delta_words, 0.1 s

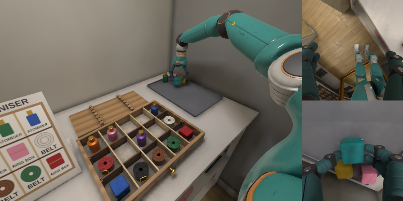R 169 409 825, -2 100 1, -96 -2 28, 41, tips 0 -29 145, 12 29 146, -12 29 146. L -171 261 -156, -1 100 0, 7 0 100, 126, tips 0 75 145, 12 -74 147, -12 -74 147. Base. Camera 1323, -1 58 81, 100 2 0

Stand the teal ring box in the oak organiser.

R left 11 up 42 near 22 cw 2 close 15t500511497i500491498m500491498 L right 0 B500500500
